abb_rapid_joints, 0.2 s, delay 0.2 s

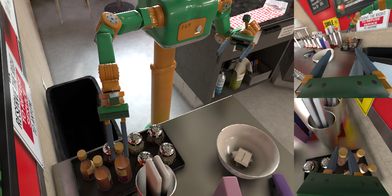R joints -47 119 27 61 -64 32 5, 522 -481 183, 71 -19 -68, -28 -96 -2, 25. L joints -9 21 19 142 -86 70 -45, 323 54 213, 46 -89 -7, -89 -45 -12, 80. Torso joints 884. Camera 851 -549 760, -62 29 -73, 43 90 -1
T_ROB_R: MoveAbsJ [-47.1,118.5,27.1,61.4,-64.0,32.1,4.5], vmax, fine, tool0;
T_ROB_R: g_MoveTo 25.1;
T_ROB_L: MoveAbsJ [-8.7,20.6,19.3,142.1,-86.1,69.8,-44.8], vmax, fine, tool0;
T_ROB_L: g_MoveTo 80.0;
Set_torso [883.8];

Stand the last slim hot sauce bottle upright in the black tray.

T_ROB_R: MoveAbsJ [-48.0,118.5,27.3,61.2,-63.6,31.6,4.2], vmax, fine, tool0;
T_ROB_R: g_MoveTo 0.1;
T_ROB_L: MoveAbsJ [-8.4,20.6,18.9,141.9,-86.5,69.7,-44.6], vmax, fine, tool0;
